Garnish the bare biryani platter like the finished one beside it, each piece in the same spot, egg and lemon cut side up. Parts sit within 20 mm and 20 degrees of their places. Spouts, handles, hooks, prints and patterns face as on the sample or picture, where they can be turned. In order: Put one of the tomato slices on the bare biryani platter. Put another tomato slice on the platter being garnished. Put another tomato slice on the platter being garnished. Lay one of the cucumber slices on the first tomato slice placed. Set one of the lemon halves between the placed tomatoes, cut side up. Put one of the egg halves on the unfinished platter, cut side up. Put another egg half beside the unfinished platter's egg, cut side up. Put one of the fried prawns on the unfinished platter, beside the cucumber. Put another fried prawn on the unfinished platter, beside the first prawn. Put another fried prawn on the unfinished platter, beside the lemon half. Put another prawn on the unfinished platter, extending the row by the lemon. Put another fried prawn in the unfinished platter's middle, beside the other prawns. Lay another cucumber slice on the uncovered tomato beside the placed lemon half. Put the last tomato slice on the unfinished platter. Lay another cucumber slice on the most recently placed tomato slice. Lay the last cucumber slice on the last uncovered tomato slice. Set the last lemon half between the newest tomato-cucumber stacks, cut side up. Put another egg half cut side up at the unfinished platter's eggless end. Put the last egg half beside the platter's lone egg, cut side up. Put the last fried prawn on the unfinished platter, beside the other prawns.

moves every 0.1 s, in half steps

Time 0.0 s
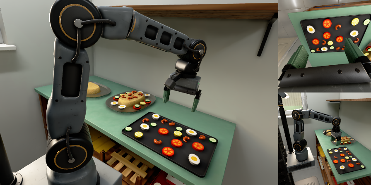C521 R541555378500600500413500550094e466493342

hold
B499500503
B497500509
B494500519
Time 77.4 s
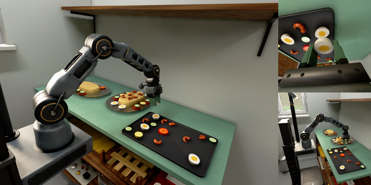C521 R532594459522596485555500583042e458512420

R404500581501504502500
R404500581
R404500581500502500500
R405500582
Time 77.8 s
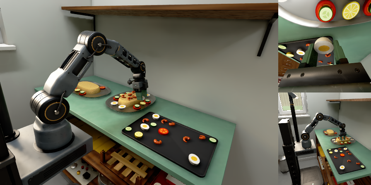C521 R510594478522596485557500582042e450511426

R404500581501502502500
R404500581501502502500
R404500581500504500500
R404500581
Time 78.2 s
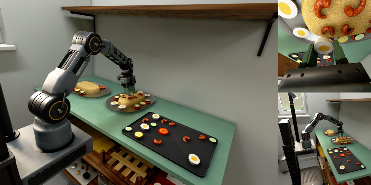C521 R490594494521597485558500581042e442512434

R406500580
R406500580501502502500
R404502581
R404502581500502500500
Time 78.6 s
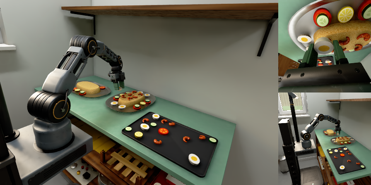C521 R470594511521597484559500580042e435518443

R404502581
R406506580
R405512578503502501500
R414520572
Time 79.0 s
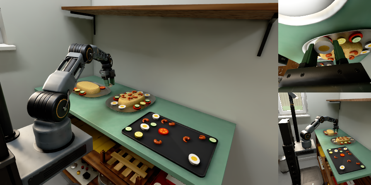C521 R450595527521597484560500580042e427529454

R425526563
R449532544500500500500
R470532526
R489520509
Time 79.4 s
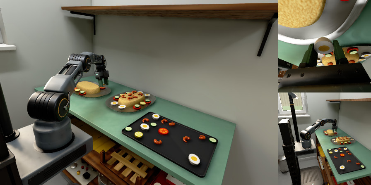C521 R438601537521597484561500580042e422543461

hold
hold
hold
hold
hold
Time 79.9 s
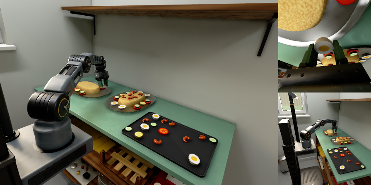C521 R437602537521597484561500580042e422543461

R502516499
R503534501
R502544499
R500542500
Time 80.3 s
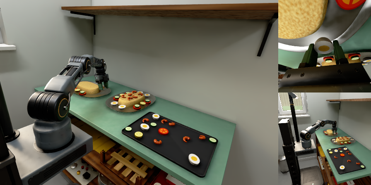C521 R438609537521597484561500579042e422545462

R500534500
R500526500
R500512500
R500506500500500500511
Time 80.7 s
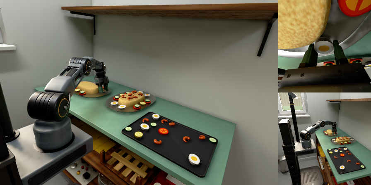C521 R438613537521597484561500580042e423547463

R500502500
hold
hold
hold
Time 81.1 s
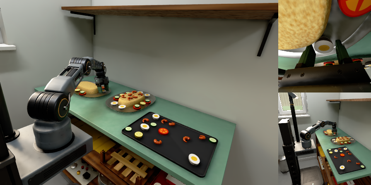C521 R438613537521597484561500580053e423547463

hold
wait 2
R502482499
R503462497500502500500
R514438483500504500500
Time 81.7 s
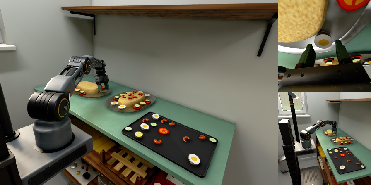C521 R438608537520597484561500579053e423545462

R528428464501506502500
R549434437501508502500
R565452418502510504500
R572472406502512504500
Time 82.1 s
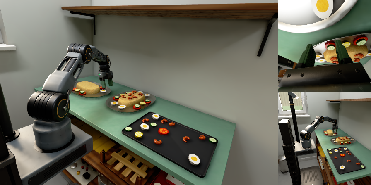C521 R449597523518597484566500575053e427527453

R575486402503512503500
R575496402503512501500
R577500401501514502500
R577500401502516504500
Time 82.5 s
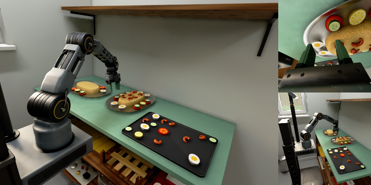C521 R465596503514598485573500569053e433513439

R577500401503516503500
R575500402503516503500
R575500402503516503500
R575502402503518503500
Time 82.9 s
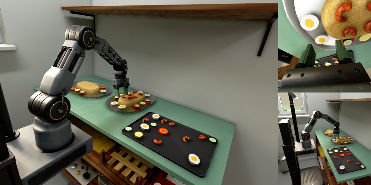C521 R481596483510599486580500559053e438506427

R577500401503518503500
R576500404503518501500
R576500404503518501500
R575502402503518503500
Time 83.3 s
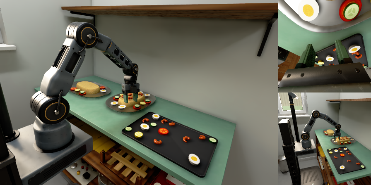C521 R497596463507599488588500548053e443503417

R577500401503518503500
R576500404503518503500
R575500407503518501500
R576502404504518500500
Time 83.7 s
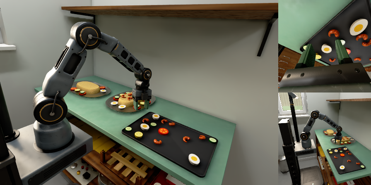C521 R512596442503599490593500536053e449503409

R578502403504518500500
R578500403504518500500
R578500403503516501500
R576502404503516501500
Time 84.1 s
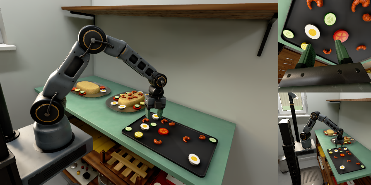C521 R529596422501600493597500525053e457505402

R576502404504516500500
R578500403504516500500
R578500403504516500500
R576502404503514501500
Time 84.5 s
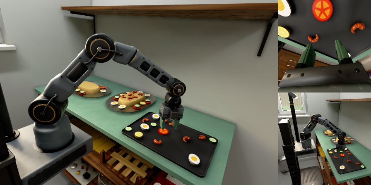C521 R543596405500600497599500515053e467511395

R576506404502514499500
R576512404502512499500
R575520407504512498500
R568530414502510499500
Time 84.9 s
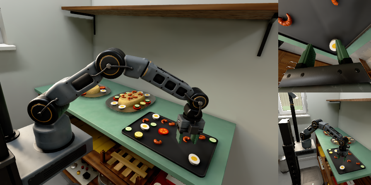C521 R560599382500600499600500505053e478522386

R558540427502508499500
R537544456
R519542479500504500500
R507524495
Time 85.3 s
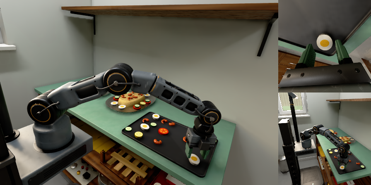C521 R567607374499600500600501501053e486534381

R504510498
hold
hold
R496516502
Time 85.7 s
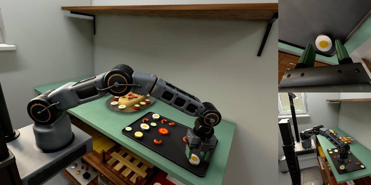C521 R567608374500600500600500501053e487535381

R494532502502502499497
R496534502
R500524500500502500500
R500512500
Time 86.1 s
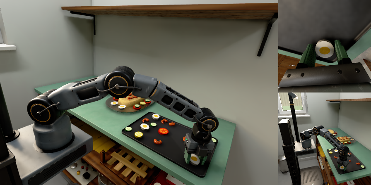C521 R567615374500600500600500499050e487537381

R500504500500500500497
hold
R500498500500500500497
hold
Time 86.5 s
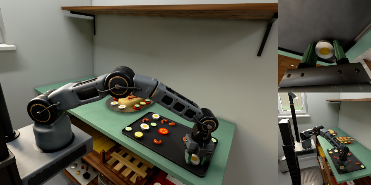C521 R567615374500600500600500499044e487537381

R501500502500500500497
R500500500
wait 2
R498482501
R494464507
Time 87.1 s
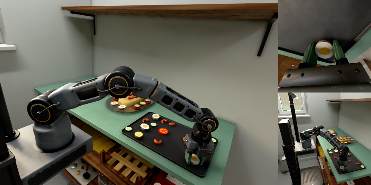C521 R567615374500600500600500499042e487537381

R475450528499496498500
R452452551500494500500
R433462572500490500500
R421476584500488500500
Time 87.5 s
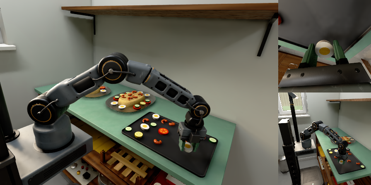C521 R558604383500600500600500504042e479524385

R415490591500488500500
R414496594500488500500
R414500594501486502500
R414498594501484502500
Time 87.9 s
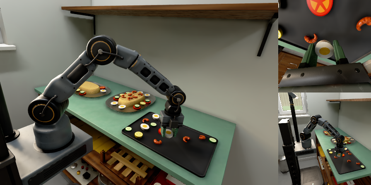C521 R543603400501600500599499511042e467511393

R415498591501482502500
R415500591500482500500
R415500591500482500500
R415500591501482502500
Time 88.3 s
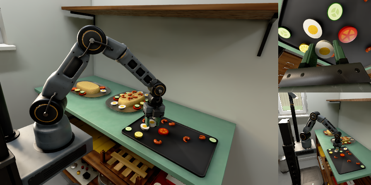C521 R523603421501600500597499525042e456504400

R414500594501482502500
R416500593501480502500
R416500593501480502500
R415500591500480500500
